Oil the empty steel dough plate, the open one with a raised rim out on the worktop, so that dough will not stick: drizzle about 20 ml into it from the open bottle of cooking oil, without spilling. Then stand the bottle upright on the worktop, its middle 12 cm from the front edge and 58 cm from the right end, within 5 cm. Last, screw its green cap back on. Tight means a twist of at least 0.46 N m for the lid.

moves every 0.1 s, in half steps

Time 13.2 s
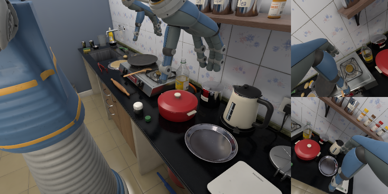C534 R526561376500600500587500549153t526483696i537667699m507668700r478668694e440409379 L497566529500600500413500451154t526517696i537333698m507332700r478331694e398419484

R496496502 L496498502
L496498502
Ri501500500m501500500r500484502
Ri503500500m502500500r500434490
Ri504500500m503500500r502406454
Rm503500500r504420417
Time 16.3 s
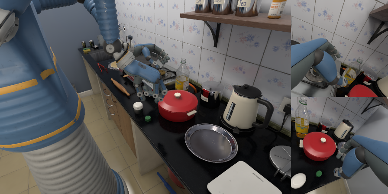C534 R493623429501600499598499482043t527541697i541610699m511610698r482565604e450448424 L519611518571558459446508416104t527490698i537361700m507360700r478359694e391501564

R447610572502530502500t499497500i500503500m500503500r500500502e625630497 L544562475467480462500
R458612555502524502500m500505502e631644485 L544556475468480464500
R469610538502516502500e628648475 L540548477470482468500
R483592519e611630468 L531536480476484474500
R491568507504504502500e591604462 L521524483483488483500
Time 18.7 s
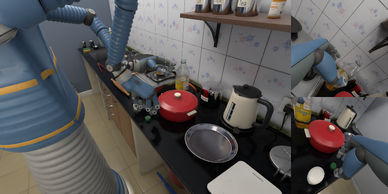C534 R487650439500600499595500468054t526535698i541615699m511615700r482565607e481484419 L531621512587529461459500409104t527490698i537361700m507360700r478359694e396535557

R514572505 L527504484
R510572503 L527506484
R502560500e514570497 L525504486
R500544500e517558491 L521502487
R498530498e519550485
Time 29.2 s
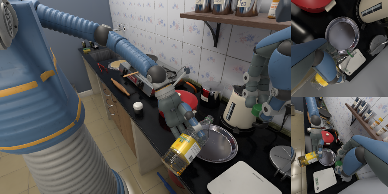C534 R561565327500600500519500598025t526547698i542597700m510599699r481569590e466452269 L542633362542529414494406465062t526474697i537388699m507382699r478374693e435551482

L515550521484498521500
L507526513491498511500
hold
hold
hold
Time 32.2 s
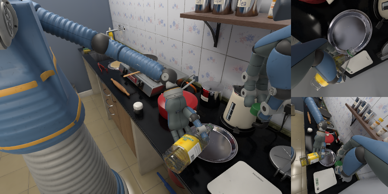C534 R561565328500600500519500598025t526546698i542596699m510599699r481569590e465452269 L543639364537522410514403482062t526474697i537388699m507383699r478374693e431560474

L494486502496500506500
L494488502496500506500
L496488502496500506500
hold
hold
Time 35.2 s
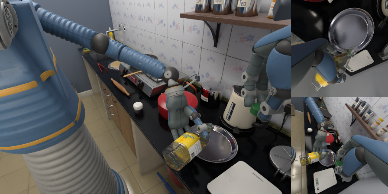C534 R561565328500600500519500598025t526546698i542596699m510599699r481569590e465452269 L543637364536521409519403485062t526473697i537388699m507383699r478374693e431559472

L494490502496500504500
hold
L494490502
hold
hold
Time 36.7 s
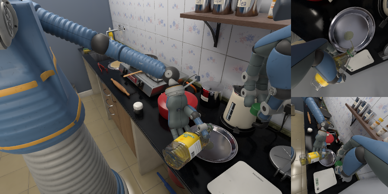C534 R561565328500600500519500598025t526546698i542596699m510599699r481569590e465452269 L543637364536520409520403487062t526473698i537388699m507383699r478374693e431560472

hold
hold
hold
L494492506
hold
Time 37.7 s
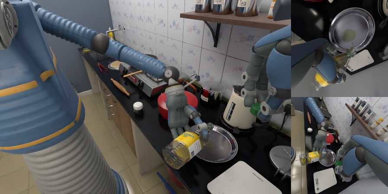C534 R561565328500600500518500598025t526546698i542596699m510599699r481569590e465452269 L543637364536520409520403487062t526473698i537388699m507383699r478374693e431560473

hold
Rt503523494i497488496m500490496
hold
hold
hold
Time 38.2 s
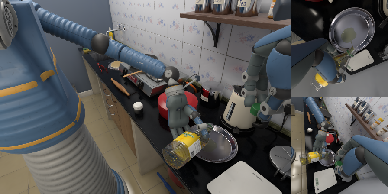C534 R561565328500600500519500598025t526546698i542596699m511599699r481569590e465452269 L543637364536520409520403487062t526473698i537388699m507383699r478374693e431560473

hold
L496496504502498498500
L496498502507498492500
L496500502515500485500
L494502502522500475500
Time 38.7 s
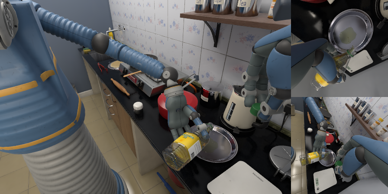C534 R561565328500600500518500598025t526546698i542596699m511599699r481569590e465452269 L543638364537522410516403483062t526474698i537388699m507383699r478374693e431560474

L496506504526500470500
L496508506531500464500
L495504508531502462500
L491500513533502460500
L482486525531504460500
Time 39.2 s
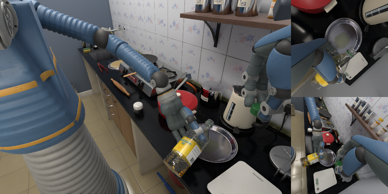C534 R561565328500600500518500598025t526546698i542596699m511599699r481569590e465452269 L544640366544530415491408462062t526474697i537388699m507383699r478374693e433554480

L469474538529506460500e507476545
L455458547527508460500e497486566
L446450556525510460500e488496577
L444442558525512460500e482500581
L445440562525514460500e480500579
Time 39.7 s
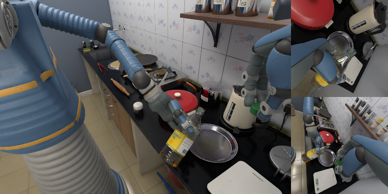C534 R561565328500600500518500598025t526546698i542596699m511599699r481569590e465452269 L536633376549534420464424446062t526474697i537388699m507383699r478374693e432551494

L447440562523514458500e479500577
L451444565523514458500e475504574
L453452565523512458500e471510568
L457460565523512458500e467514566
L457468567523512458500
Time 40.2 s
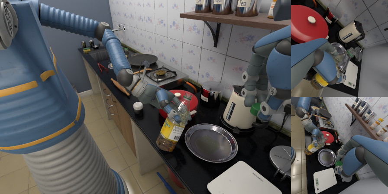C534 R561565328500600500518500598025t526546698i542596699m511599699r481569590e465452269 L528623388552534422440449438062t526474697i537388699m507383699r478374693e427552509

L461478567523512458500
L461482569525512456500
L463486570525512456500
L465484570525512456500
L467486568523510458500
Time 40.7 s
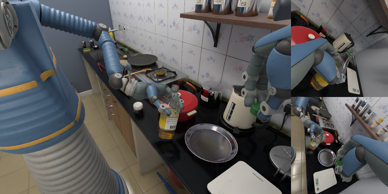C534 R561565328500600500518500598025t526546698i542596699m511599699r481569590e466452269 L521620401556532423425480437062t526474697i537388699m507383699r478374693e419555521

L472504560521510463500
L475526548516508469500
L482542531511506481500
L489548517
L494540506502500496500
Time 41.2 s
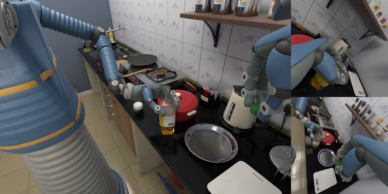C534 R561565328500600500519500598025t526546698i542596699m511599699r481569590e466452269 L518626408557529423420499440062t526474698i537388699m507383699r478374693e413560526

L496528502
L496516502
L496506502500498500500r500502500
Lt501485498i500505499m500502499r500501500
Lt500498500i500491501m500493500r500497500
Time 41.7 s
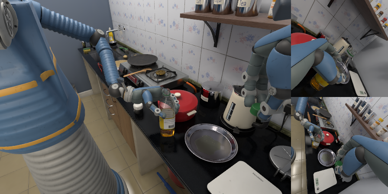C534 R561565328500600500518500598025t526546698i542596699m511599699r481569590e466452269 L518629408558529424420500440063t527474698i537387699m507382699r478374693e412563525

Lt500506500i500482500m500488500r500494500
Lt500508500i500482500m500487500
Lt499509500r500497501
Li500496500m500497500
Lt500501500i500500501
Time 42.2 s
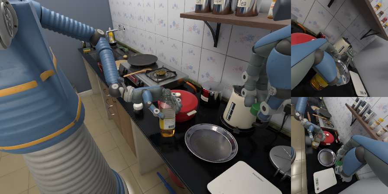C534 R561565328500600500518500598025t526546698i542596699m511599699r481569590e466452269 L518629408558529424420500440088t526483698i537368699m507368699r478368694e412563525

Li500501500
hold
hold
hold
R496496504500498500500
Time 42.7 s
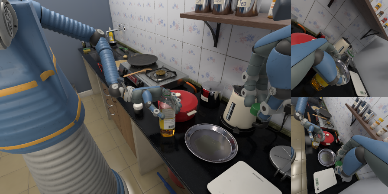C534 R561565328500600500518500598025t526546698i542596699m511599699r481569590e466452269 L518629408558529424420500440087t526482698i537369699m507369699r478368694e412563525

R489498513 L498498498498500498500
R482502527500496500500 L501500492494500496500
R468510552500494500500 L505504482489500491500e492538471
R456514577500492500500 L508504474485500489500e489550461
R447520596500490500500 L508506471481500487500
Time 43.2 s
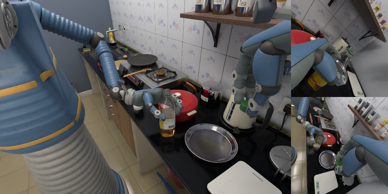C534 R558567334500600500516500599025t526546698i542596699m511599699r481569590e466451270 L519630406558524422420500440087t526482698i537369699m507369699r478368694e411567522

R442522608502488500500 L508506471481500485500t500495500i500504500m500504500r500504499
R440524612502488498500 L506504474483500487500t500494500i500505500m500505500r500505499
R438524614502488498500 L503502480487498491500i500505500m500505500r500505500
R438524612502488498500 L501500488492498495500t500496500i500505500m500505500r500505500
R438522612504488500500 Lt500496500i500505500m500505500r500505500
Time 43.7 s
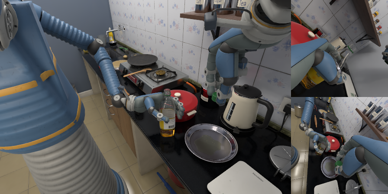C534 R546573357500600498507502600025t526546698i542596699m511599699r481569590e470448277 L521630401560511420420500440074t527476698i537376699m507375699r478375694e409575515

R438522614504488500500 Li500505500m500505500r500505500
R438524614504488500500 Lt500496500i500505500m500505500r500505500
R438524614504488498500e546506551 Lt500497500i500505500m500505500r500505500
R438524614504488498500 Lt500496500i500504500m500505500r500505500
R438524614504488498500 Lt500496500i500499500m500505500r500505500
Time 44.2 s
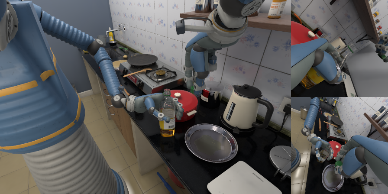C534 R536578376500600498500502600025t526546698i542596699m511599699r481569590e477445287 L521630401560511421420500440062t527471698i537383699m507383699r478382694e409575515

R438524614504488500500i498489496 Lt500496500m500505500r500505500
R438524614504488500500 Lt500496500m500505500r500505500
R438524614504486500500 Lt500496500m500505500r500505500
R440524612504488500500 Lt500496500m500505500r500505500
R442522606504488500500 Lt500496500m500505500r500505500
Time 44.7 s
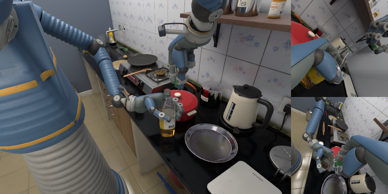C534 R524584400500600498491502600025t527546698i542596699m511599699r481569590e485444301 L521630401560511421420500440053t527464698i537380700m507391699r478390693e409575515

R452518587 Lt500496500m500505500r500505500
R463512566506492498500 Lm500505500r500499500
R475506540 Lt499497500m500505500
Lt499497500m500505500
R493496508504500500500 Lt500496500m500505500
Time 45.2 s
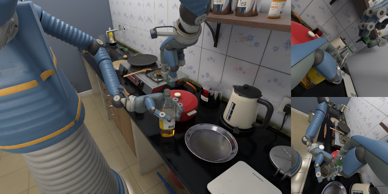C534 R518586410500600499486501599025t527546698i542596699m511599699r481569590e489445309 L521630401560511421420500440044t526460698i537380700m507399699r478390694e409575515

Lt500496500m500505500
R498496502 Lt500501500m500505500
L498496502m500505500
Lm500505500
Lm500505500
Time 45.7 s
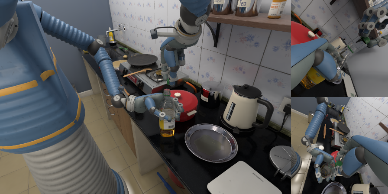C534 R518586410500600500487500599025t527546698i542596699m511599699r481569590e489446308 L521630401560511421420500440042t526461698i537380700m507406700r478390694e409575515

L498496500t501492499i500504500m500501499r500501500
R498496500 Lt501483497i500508499m500502498r500502500
Lt502477495i500511499m500503498r500503499
Lt501482496m500505498
Lt501483496i500508499m500507498r500502500
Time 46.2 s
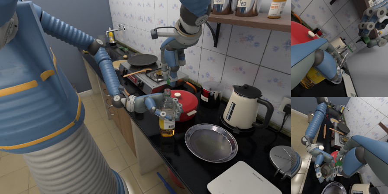C534 R518586410500600500487500599025t527546698i542596699m511599699r481569590e489446308 L521630401560511421420500440031t527453696i537386699m507407699r478392693e409575514

Lt500485497r500501500
hold
Lr500502500
R494502502
R488508505 L498498500
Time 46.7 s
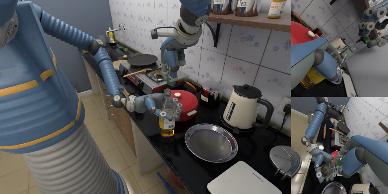C534 R518586410500600500487500599025t527546698i542596699m511599699r481569590e489446308 L521630401560511421420500440030t527454697i537388699m507408699r478394693e409575515

R479520509
R473530512
R473536512
R479538511
R485532507
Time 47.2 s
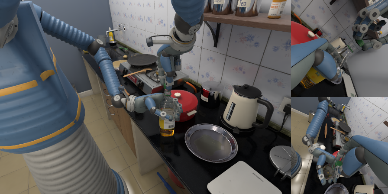C534 R515593412500600500487500599025t527546698i542596699m511599699r481569590e492449311 L521630401560511421420500440030t527454697i537388699m507408699r478394693e409575514

R492526503t501523494i498489497
R494520500
R496514500
hold
Lt500484496r500502500
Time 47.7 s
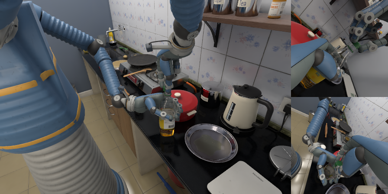C534 R514596412500600500487500599025t526546698i542596699m511599699r481569590e494452311 L521630401560511421420500440030t527454697i537388699m507408699r478394693e409575514

hold
hold
R498498500
R496492498
R496490498 Lr500503499
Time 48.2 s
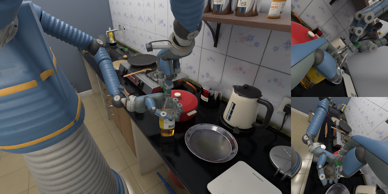C534 R514596412500600500487500599025t526546698i542596699m511599699r481569590e494452311 L521630401560511421420500440029t527453696i537388699m507408699r478395693e409575514

R496490496
R496494498
R496498498
R496504500
R496508500
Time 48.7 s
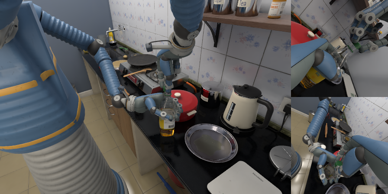C534 R514596412500600500487500599025t526546698i542596699m511599699r481569590e494452310 L521630401560511421420500440029t527453696i537388698m507408699r478395693e409575514

R496508500
hold
hold
R498502500
hold
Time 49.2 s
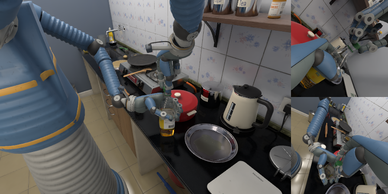C534 R514596412500600500487500599025t526547698i542597700m511599699r481569590e494452310 L521630401560511421420500440029t527453696i537388699m507408699r478395693e409575514

hold
hold
R498500500
R500500500 Lt499486497
hold
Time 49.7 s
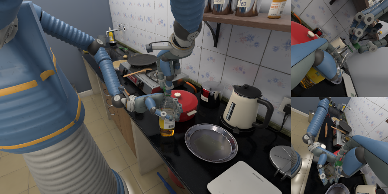C534 R514596412500600500487500599025t526547698i542597700m511599699r481569590e494452311 L521630401560511421420500440029t527453696i537388699m507408699r478395693e409575514

R500502500
hold
hold
R498502500
hold
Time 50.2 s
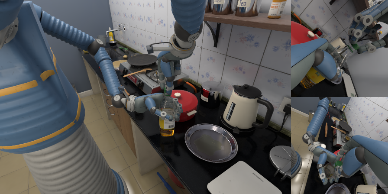C534 R515597411500600500487500599025t526547698i542597700m511599699r481569590e494453311 L521630401560511421420500440029t527453696i537388698m507408699r478395693e409575514

hold
hold
R496498502
R496502502
R496506502
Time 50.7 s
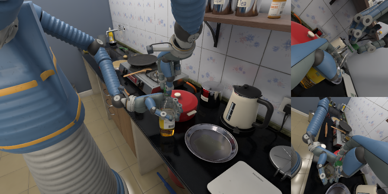C534 R515598412500600500487500599025t526547698i542597700m511599699r481569590e495453310 L521630401560511421420500440029t527453696i537388698m507408699r478395693e409575514

R496506500
R496504500t503522494i498488496
hold
hold
R498498502500526500500t503525494i497487496m500489496
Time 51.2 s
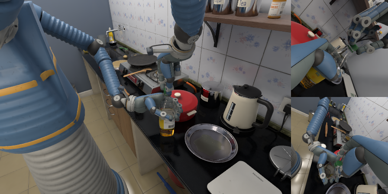C534 R515599411500600500487500599025t526547698i542596699m511599699r481569590e495454310 L521630401560511421420500440029t527453696i537388698m507408698r478395693e409575514

R498500504500556500500t504527492i497486495m500488495
R498498504500590500500
R498498504500612498500t504528492e479438567
R498498502498626498500
R498498498498632498500e492448620
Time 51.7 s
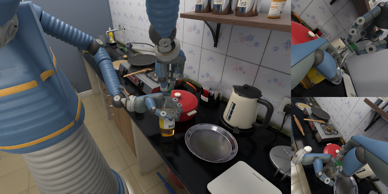C534 R515599413499600501548500588025t526546698i541596699m511599699r481569590e491445318 L521630401560510421420500440029t527453696i537388698m507408699r478395693e409576515

R500498496496634498500e498460644
R500498494496634498500 L498498498
R498498494496632500500 Lt498486497
R496498494496628500500
R496498496496624500500e488498674
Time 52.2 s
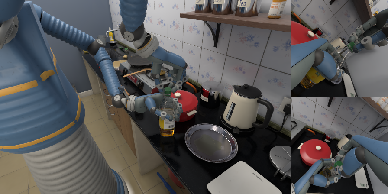C534 R516599412499600502598501517025t526546698i541596699m511599699r481569590e490438345 L521630401560511420420500440029t526453697i537388698m507408698r478395693e409575514

R496498498496624498500e511532627
R496498498496626500500e541568577
R494500498496632500500e548582562
R494500496496638502500 L496498500
R492500497498644502500
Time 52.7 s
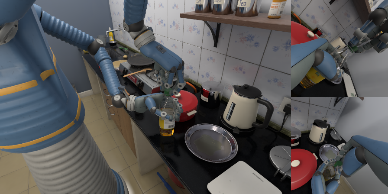C534 R516599411501600501582500443025t526546698i541596699m511599699r481569590e494447363 L521630401560511421420500440029t526453697i537388698m507408698r478396693e410575514

R490498501498648502500
R488500501500650502500
R490500501500650502500
R490500501500650502500 L498498502498500498500m501504499r501503499
R492498501500650502500
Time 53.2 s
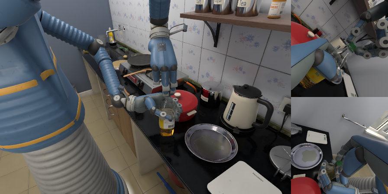C534 R516599411501600500496500400025t526547698i541596699m511599699r481569590e499459370 L521630401560511421420500440029t526454697i537388698m507408698r478396693e409575514

R492498501502652502500
R494498502502652502500
R494498504504646502500e541560409
R494498504504634502500e542568385
R494498504504620502500e537570368
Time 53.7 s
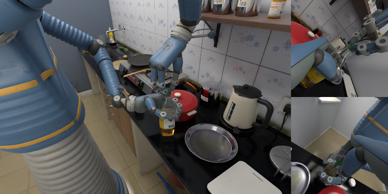C534 R515600411501600499415500448025t526546698i541596699m511599699r481569590e506468357 L521630401560511421420500440029t526453697i537389698m508408699r479396693e409576514

R496498502502606500500t505528492e532574364
R496498502502592500500e521566373
R496496504504576500500t511528492m499486494e514560389
R496496504504558502500e508548414
R496496504504536502500
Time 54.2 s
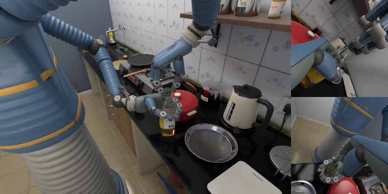C534 R515600411500600499400500504024t519547697i541594699m512601700r481569590e510478334 L521630401559510420419500441029t526453697i537389698m508408699r479396693e409575515

Rt516528493i498489497m499484494 Lt501486497i499504500m500504498
R496496504502510500500
hold
Rt518528492
hold
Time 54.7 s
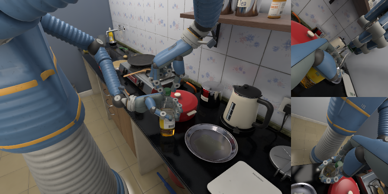C534 R515600411500600500401500512024t519547698i542593699m512601700r481569590e510480330 L521630401558510419419500441029t526453696i536388699m507409698r479396693e409575515

R498496502502496500500t511516497i498494498m499491497 Lt500492498i500503499m500502499r500501499
R498496502500484500500t501502500i500499500m500499500 Lt500499500i500501500m500501500r500501500
R498496504500478498500t500499500i500501500m500501500 Lt500501500i500498500m500499500r500499500
R496498504500482498500t500498500i500503500m500503500 Lt500502500i500497500m500497500r500497500
Rt500497500i500504500m500504500 Lt500502500i500496500m500496500r500496500
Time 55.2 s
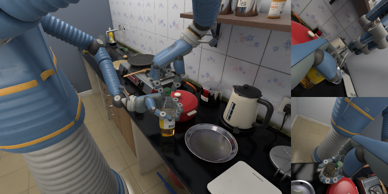C534 R515600411500600500400500502030t518544698i542595699m512604700r481569590e511480333 L521630401559510420420500440035t526457697i537385699m507406698r479394693e409575515

Rt502494500i500511500m500507500r500499503 Lt499507500i500493500m500490500r500492500
Rt505490500i500516500m499510499r500497509 Lt500518501i500482501m500473501r500484501
R498496500t506494500i499517500m499507499r500496510 Lt500530500i500473500m500466501r500477501
R498490500t505497500i500509500r500497510 Lt501529500i500473500m500474501r500475501
R496480502t503501500i500502500r500499508 Lt500518500i500485500m500478500r500481500
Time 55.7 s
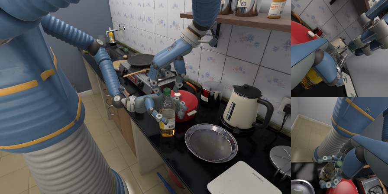C534 R515600411500600500400500501052t525536698i542614699m511613699r482565602e511480333 L521630401560510421420500440100t526488697i537354699m507371700r479365694e409575514

R496462500t502501500 Lt500506501i500497501m500487500
R496440500500498500500r500500503 Li500504501
R497426492500492500500m500499500r500500502 Li500506500m500497500
R495424484500482500500 Li500506500
R496428472498470500500
